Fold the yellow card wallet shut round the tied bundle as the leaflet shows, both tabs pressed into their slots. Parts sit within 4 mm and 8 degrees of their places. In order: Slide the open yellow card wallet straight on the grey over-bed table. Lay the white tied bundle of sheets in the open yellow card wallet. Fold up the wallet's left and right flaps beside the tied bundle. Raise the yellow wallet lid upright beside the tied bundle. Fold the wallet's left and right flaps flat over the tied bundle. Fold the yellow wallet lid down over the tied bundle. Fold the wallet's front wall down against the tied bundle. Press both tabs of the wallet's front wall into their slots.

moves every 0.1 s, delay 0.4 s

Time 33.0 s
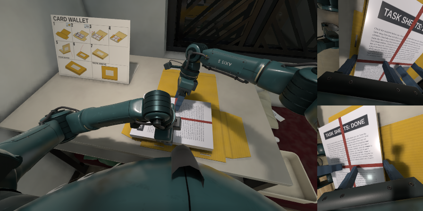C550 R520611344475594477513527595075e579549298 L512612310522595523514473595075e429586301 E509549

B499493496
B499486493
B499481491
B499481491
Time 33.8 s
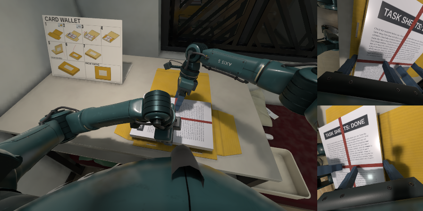C550 R520611344475594477513527595075e578549299 L512612310522595523514473595075e428586301 E509549

hold
hold
hold
R495504490495496502500 L500499510503496500500e503503498
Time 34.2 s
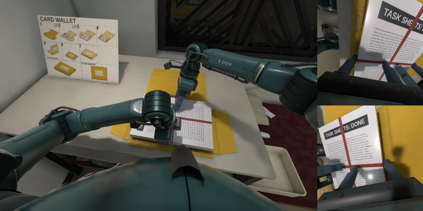C550 R520611344475594477513527595075e580549298 L512612310522595523514473595075e430586301 E509549

R495509489494495503500 L501503509502494501500e506508495
R495511489 L501505509
R496510490496497501500 L501505510
R496508491 L500506511
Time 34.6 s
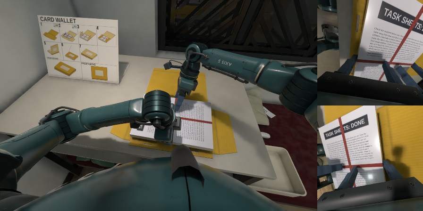C550 R520612344475594477513527595075e580549298 L512612310521595523514473595075e429586301 E509549

R496507491 L499505511
R496504490 L499501511
R496502490
hold
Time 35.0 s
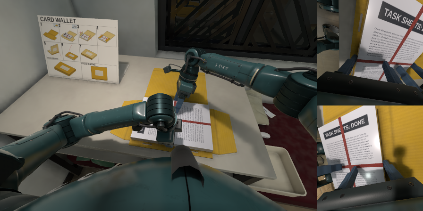C550 R519616343474593474509529595075e578551298 L512615310519596522512475596075e431589299 E509549

hold
R498501496496500501500 L499498504504499499500
R499500503496503501500 L498497498504502499500
R499497508496509501500 L498494492504509500500
R498491512498516500500 L499490488501517500500
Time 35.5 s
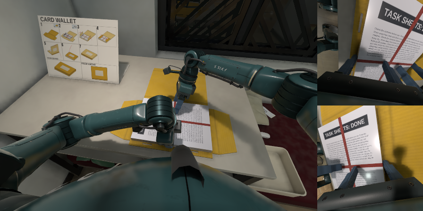C550 R519617344475593475509529595074e577552299 L512617310520596522512475596075e430589298 E509549

R497479512500524500500 L502480488500524501500
R499471509501529499500 L502472492500529501500
R514480497501530496500 L488480503499532503500
R531495483501528494503 L470495516498532505503
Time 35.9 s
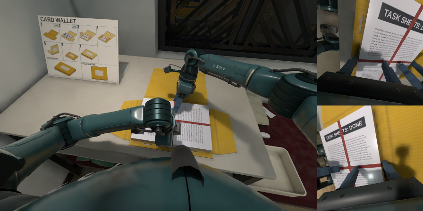C550 R519617345472592473515532594070e575553299 L512615308522594525517471594070e429589298 E509549

R542503474501528493500 L458503526499532507500
R547504470500528492500 L453504529500532507500
R546503471498528492500 L454504529500532506500
R544503472497527492500 L456504527501532506500
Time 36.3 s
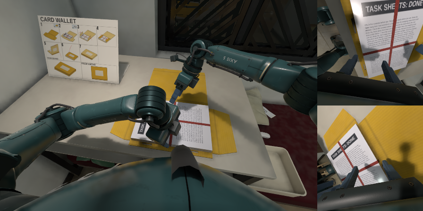C550 R520608348467593486550530581070e584548297 L510607306527595514553472580070e425583303 E509549

R543504472497527492500 L457504528502532506500
R544503471497527492500 L456504528503532506500
R546503469495528493500 L454503530504532506500
R545504469495527493500e524493469 L455504529504531506500
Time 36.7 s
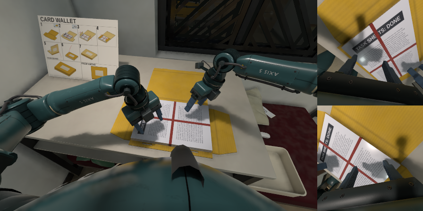C550 R539609337474597499581522554073e606544285 L492608317522598502586480547073e408573301 E509549

R535510477496521494500 L465510522503525505500
R523516488497514496500 L476516512502517503500
R511521495498507498500 L488521505502509501500
R504522499 L496523502
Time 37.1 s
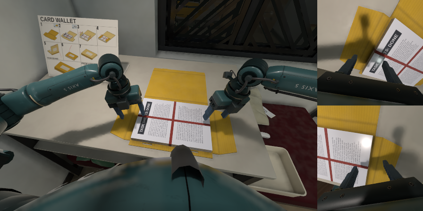C550 R558610324486599503598514516073e619541272 L473610329513599497599487503073e399566298 E509549

R501519501 L500520500
R500515501 L501515500
R500508500500500500500 L501508500
hold
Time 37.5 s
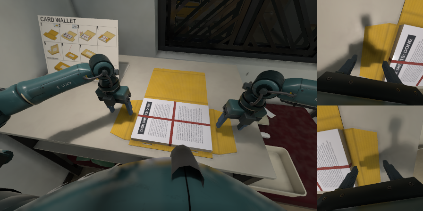C550 R569616317492600501599508493073e624541265 L462616336508600498597492476073e395564296 E509549

R499505499499500501503 L500505500499500500500
R499505499499500501503
R499505499499500501503 L501505499499500499503
L501504499500500499503
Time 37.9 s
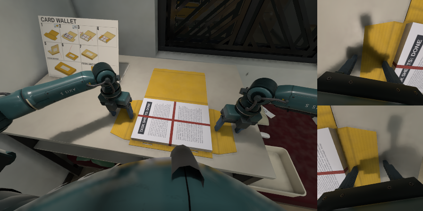C550 R569622318493600501599507492073e623544267 L462621337508600499597492475073e395566295 E509549

hold
R501505499500500502500
hold
hold
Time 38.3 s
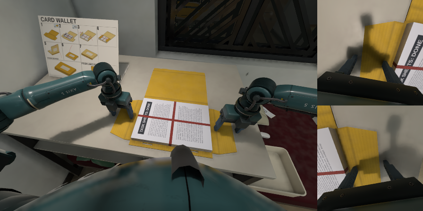C550 R569622318494600501599506492075e623544267 L462621336507600499597493475075e396566296 E509549

R495503499 L504503500
R491502500 L508502499
R487501500 L512501499
R486501501501500502497 L512501498
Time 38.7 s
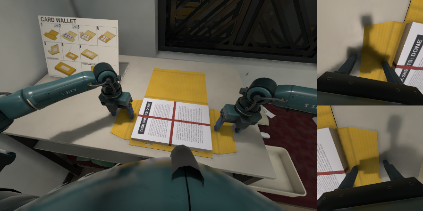C550 R569622318493600501599507492075e623544267 L462621336507600499597493475075e396566296 E509549

R491499501507501502500 L508499499506500495500
R494496501514501503500 L505497499513499493500
R494494500518501504500 L504495500516499491497
R495493500519501505500 L504493499516499489500
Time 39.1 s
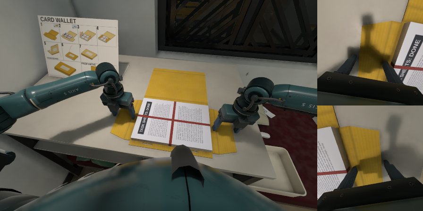C550 R566621318493600501599507492077e622544268 L464621336506600499597494475077e397567296 E509549

R495493501518502507500 L504492499515498488500
R495493501517503509500e511502475 L504492500514496487500
R495492501515505510500e510501476 L504493500511495486500
R496493501512506512500 L504493501507494485500
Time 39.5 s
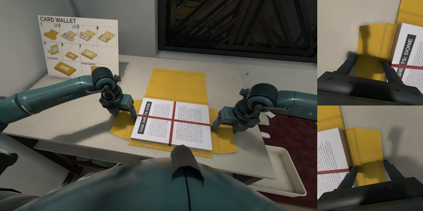C550 R566620318493598517599509491077e625544263 L465620336512598514597491476076e392567292 E509549

R497494502509506515500 L503493501504494483500
R497493502508505518500 L502493501502494480500
R498492502506505520500 L502493501500494479500
R498492501505504520500 L502494500498495480500
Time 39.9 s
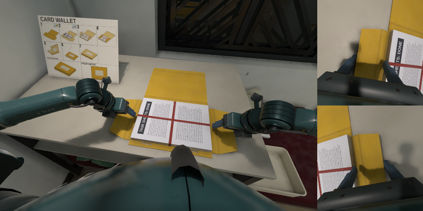C550 R565618318486590541597520489076e630545252 L465617336527590534595480478076e384565282 E509549

R498493501504503520500 L502494500497497480500
R497494501504502520500 L503494499496498480500
R494493501502500517500 L506493499496500483500
R491492501499497512497 L509492498495503489497
